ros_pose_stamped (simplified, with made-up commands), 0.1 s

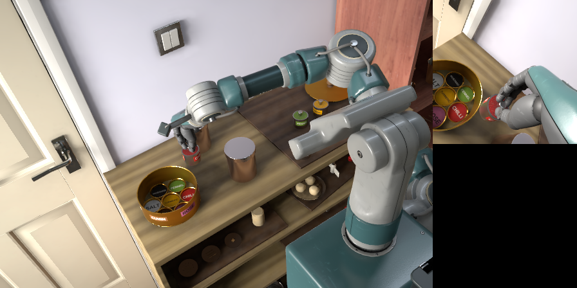R 566 79 175, 0 0 -100, 99 11 0, 6, tips 15 37 124, 23 58 125, 6 59 125, -10 42 58, -22 41 53. Base. Camera -173 320 900, 67 -28 -69, -51 -85 -14
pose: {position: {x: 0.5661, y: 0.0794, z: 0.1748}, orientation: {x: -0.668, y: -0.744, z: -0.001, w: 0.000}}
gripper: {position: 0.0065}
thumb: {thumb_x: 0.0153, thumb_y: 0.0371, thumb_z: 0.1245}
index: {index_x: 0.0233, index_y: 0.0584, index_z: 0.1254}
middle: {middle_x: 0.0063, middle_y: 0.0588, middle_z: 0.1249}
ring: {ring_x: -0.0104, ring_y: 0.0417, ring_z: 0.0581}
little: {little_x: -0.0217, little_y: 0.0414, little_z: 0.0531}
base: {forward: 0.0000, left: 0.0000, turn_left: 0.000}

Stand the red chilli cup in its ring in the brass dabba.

pose: {position: {x: 0.5587, y: 0.1091, z: 0.1454}, orientation: {x: -0.655, y: -0.756, z: -0.004, w: 0.003}}
gripper: {position: 0.0000}
thumb: {thumb_x: 0.0161, thumb_y: 0.0433, thumb_z: 0.1226}
index: {index_x: 0.0226, index_y: 0.0548, index_z: 0.1243}
middle: {middle_x: 0.0062, middle_y: 0.0554, middle_z: 0.1234}
ring: {ring_x: -0.0106, ring_y: 0.0420, ring_z: 0.0577}
little: {little_x: -0.0213, little_y: 0.0413, little_z: 0.0532}
base: {forward: 0.0000, left: -0.0001, turn_left: 0.000}
